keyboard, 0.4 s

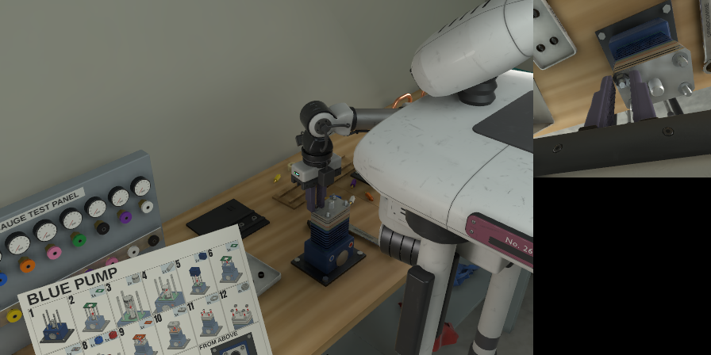R 91 746 1034, -1 100 0, 82 1 57, 18. Base. Camera 1751, -2 54 84, 100 3 0

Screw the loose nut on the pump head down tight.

> q32 x9
